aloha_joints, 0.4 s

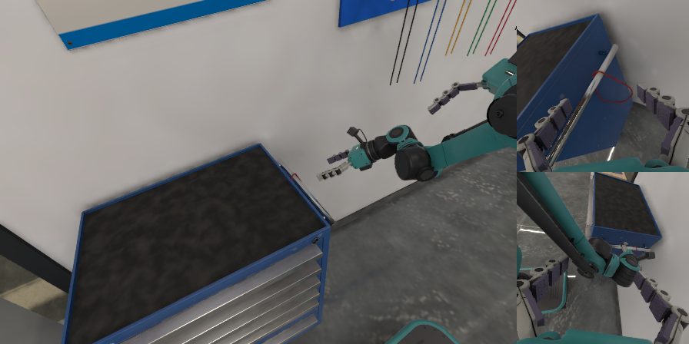R joints 21 2 123 50 91 83, 460 -137 1168, 26 72 -65, 96 -27 8, 116. L joints -30 58 143 126 -75 63, 707 19 941, 62 55 -56, 52 -82 -24, 116. Torso joints 216. Camera 229 459 1540, 69 -28 -67, -49 -86 -14
[-0.523, 1.018, 2.497, 2.193, -1.307, 1.097, 1.00, 0.371, 0.039, 2.153, 0.864, 1.587, 1.449, 1.00, 0.216]

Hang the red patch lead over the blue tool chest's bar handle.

[-0.527, 0.965, 2.507, 2.151, -1.253, 1.154, 1.00, 0.371, 0.040, 2.153, 0.863, 1.587, 1.449, 1.00, 0.216]
